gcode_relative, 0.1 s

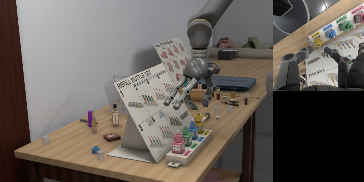R 382 271 147, 0 0 -100, 55 84 1, 37, tips 0 -31 176, 30 124 157, 0 29 178, -30 124 157. Base. Camera -64 1630 543, 45 -86 -24, -89 -46 -3

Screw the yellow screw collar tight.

G91 G1 X0.5 Y-0.1 Z0.5 A0.0 B0.0 C-11.8 S37.1
